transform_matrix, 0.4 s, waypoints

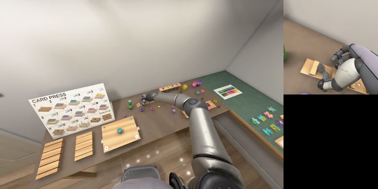R 623 -52 827, -11 38 -92, 99 2 -11, 19, tips 14 17 90, 14 61 92, 6 37 62, -8 34 56. Base. Head -5 49. Camera 129 -8 1495, 66 -6 -75, -9 -100 0
matrix: 0.020 0.994 -0.110 0.623 0.926 0.023 0.377 -0.052 0.377 -0.110 -0.920 0.827; gripper: 0.019; thumb: 0.014 0.017 0.090; index: 0.014 0.061 0.092; middle: 0.006 0.037 0.062; ring: -0.008 0.034 0.056
base: 0.000 0.000 0.000
head: -0.088 0.850

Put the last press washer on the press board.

matrix: 0.020 0.994 -0.109 0.621 0.926 0.023 0.377 -0.044 0.377 -0.109 -0.920 0.805; ring: -0.008 0.034 0.055
